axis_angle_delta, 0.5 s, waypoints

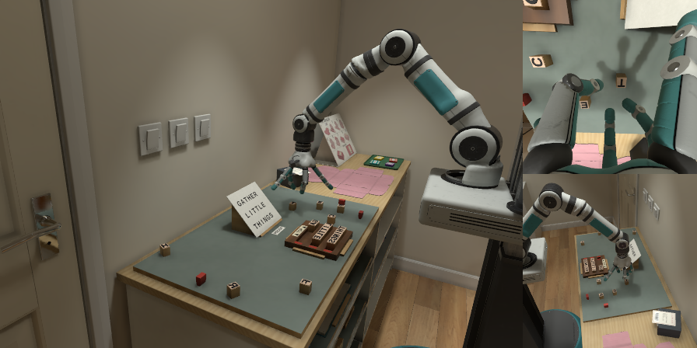R 608 -73 112, -1 3 -100, 61 -79 -3, 43, tips 0 -30 147, 113 -36 130, 17 24 146, -17 24 146, -112 -36 130. Base. Camera 133 1141 566, 45 -84 -30, -88 -48 3

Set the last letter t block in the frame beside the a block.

position: 3.1 -0.2 -4.9; rotation: -0.09 0.00 -1.00 20.8; gripper: 4.2; thumb: 0.0 0.0 0.0; index: 0.1 -0.1 -0.1; middle: 0.0 0.0 0.0; ring: 0.0 0.0 0.0; little: -0.1 0.0 -0.1
base: 0.0 0.0 0.0
